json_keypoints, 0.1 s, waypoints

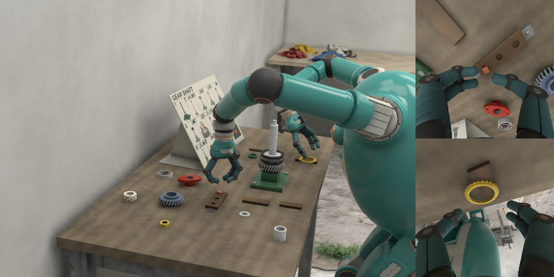R 285 -245 53, -57 9 -82, -28 -96 9, 79, tips 0 -49 145, 12 47 146, -12 47 146. L 506 187 53, -1 1 -100, 68 73 0, 21, tips 0 20 129, 12 -18 130, -12 -18 130. Camera 60 1807 766, 28 -91 -32, -95 -31 3
{"right": {"points": [353.5, -255.4, 150.7, 298.8, -197.3, 48.3, 271.2, -291.8, 57.2], "thumb": [0.0, -48.8, 145.3], "index": [11.5, 46.8, 146.1], "middle": [-11.5, 47.4, 146.5]}, "left": {"points": [506.5, 185.5, 173.0, 519.4, 201.6, 53.0, 491.8, 171.7, 52.9], "thumb": [0.0, 19.7, 129.4], "index": [11.5, -18.1, 130.5], "middle": [-11.5, -17.9, 130.3]}}

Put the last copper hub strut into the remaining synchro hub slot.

{"right": {"points": [353.2, -255.7, 150.9, 299.0, -197.5, 48.3, 270.9, -292.2, 57.3], "thumb": [0.0, -48.5, 145.3], "index": [11.5, 47.2, 146.1], "middle": [-11.5, 47.0, 146.5]}, "left": {"points": [506.6, 185.7, 166.8, 519.9, 201.7, 46.9, 492.4, 172.0, 46.7], "thumb": [0.0, 19.6, 128.8], "index": [11.5, -18.2, 130.4], "middle": [-11.5, -17.8, 130.1]}}
